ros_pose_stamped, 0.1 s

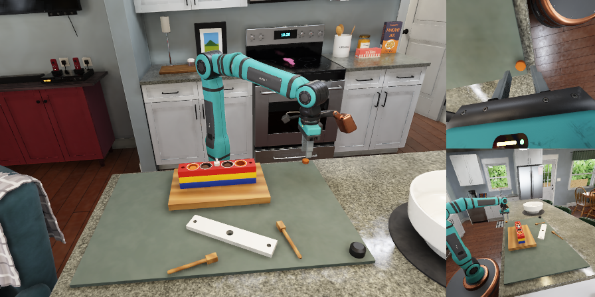R 355 430 62, 0 0 -100, -95 -31 0, 40. Base. Camera 1345 391 610, -84 -25 -48, -25 97 -5
pose: {position: {x: 0.3549, y: 0.4303, z: 0.0620}, orientation: {x: 0.809, y: -0.588, z: -0.001, w: 0.000}}
gripper: {position: 0.0402}
base: {forward: 0.0000, left: 0.0000, turn_left: 0.000}

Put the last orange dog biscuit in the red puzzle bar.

pose: {position: {x: 0.3552, y: 0.4305, z: 0.0527}, orientation: {x: 0.809, y: -0.588, z: -0.001, w: 0.000}}
base: {forward: -0.0001, left: -0.0001, turn_left: 0.000}
